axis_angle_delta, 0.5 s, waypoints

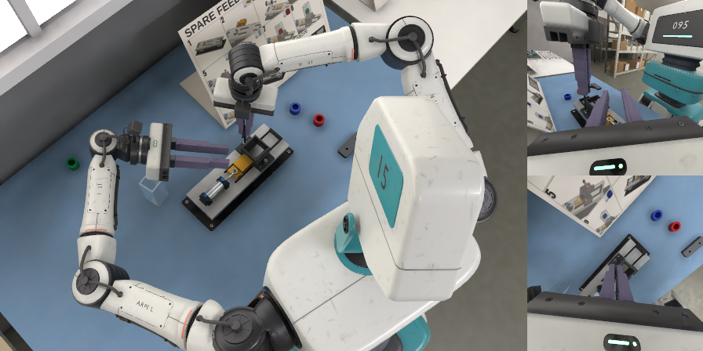R 470 -19 144, 0 0 -100, -67 -74 0, 4. L 424 67 166, -52 -84 -17, -84 47 25, 30. Base. Camera 0 277 1197, 30 -24 -92, -53 -85 4

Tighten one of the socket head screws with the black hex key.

right position: 0.0 0.0 0.0; rotation: -0.01 0.00 -1.00 50.2; gripper: 0.0
left position: 0.0 0.0 0.0
base: 0.0 0.0 0.0
